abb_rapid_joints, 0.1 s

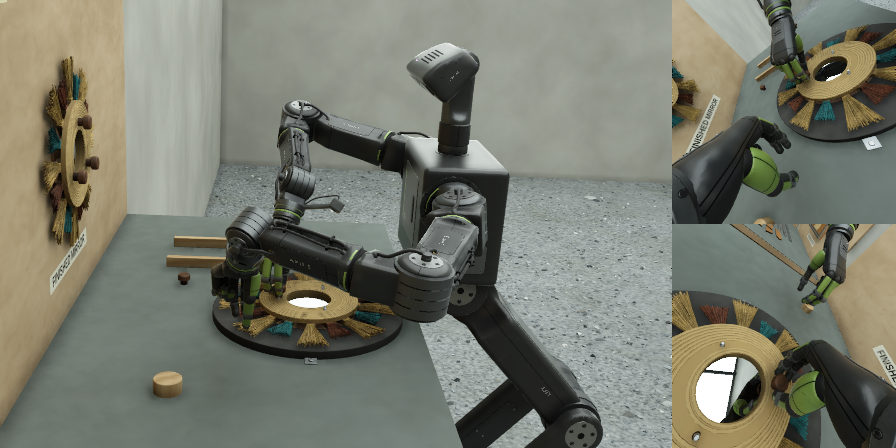R joints 102 26 -107 121 69 -44 41, 368 45 904, 0 0 -100, 43 90 0, 18, tips 14 30 124, 25 64 126, 5 63 125, -10 41 57, -22 42 51. L joints 82 72 -76 103 115 -70 -47, 432 277 943, 0 0 -100, -27 96 0, 34, tips 15 -22 125, 24 -71 125, 6 -71 125, -10 -40 66, -21 -39 60. Torso joints 362. Base. Camera 382 1677 1580, -7 -95 -31, -100 6 6
T_ROB_R: MoveAbsJ [102.3,26.0,-107.0,120.9,69.4,-43.6,41.1], vmax, fine, tool0;
T_ROB_R: g_MoveTo 18.3;
T_ROB_R: Set_thumb [13.8,29.8,124.1];
T_ROB_R: Set_index [25.0,63.8,126.2];
T_ROB_R: Set_middle [5.4,62.6,125.3];
T_ROB_R: Set_ring [-10.1,41.5,56.6];
T_ROB_R: Set_little [-21.8,41.5,51.2];
T_ROB_L: MoveAbsJ [81.7,71.7,-76.3,103.2,115.2,-69.7,-46.8], vmax, fine, tool0;
T_ROB_L: g_MoveTo 33.9;
T_ROB_L: Set_thumb [14.9,-22.2,124.7];
T_ROB_L: Set_index [23.6,-71.3,125.2];
T_ROB_L: Set_middle [6.4,-71.0,125.4];
T_ROB_L: Set_ring [-9.8,-40.1,66.0];
T_ROB_L: Set_little [-21.4,-39.1,59.7];
Set_torso [361.9];
Set_base [0.0,0.0,0.0];

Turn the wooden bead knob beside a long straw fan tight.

T_ROB_R: MoveAbsJ [98.3,22.8,-102.6,125.0,55.8,-60.6,69.4], vmax, fine, tool0;
T_ROB_R: g_MoveTo 3.6;
T_ROB_R: Set_thumb [17.0,47.9,118.6];
T_ROB_R: Set_index [22.7,52.4,122.2];
T_ROB_R: Set_middle [5.5,53.9,121.8];
T_ROB_R: Set_ring [-10.1,43.5,55.6];
T_ROB_R: Set_little [-21.5,41.7,50.6];
T_ROB_L: MoveAbsJ [81.5,71.8,-76.4,103.2,115.2,-69.6,-47.0], vmax, fine, tool0;
T_ROB_L: g_MoveTo 34.0;
T_ROB_L: Set_thumb [15.0,-22.3,124.7];
T_ROB_L: Set_index [23.8,-70.7,125.2];
T_ROB_L: Set_middle [6.5,-71.2,125.4];
T_ROB_L: Set_ring [-9.8,-40.1,66.1];
T_ROB_L: Set_little [-21.2,-39.2,60.0];
Set_torso [363.0];
Set_base [-0.1,0.0,0.0];
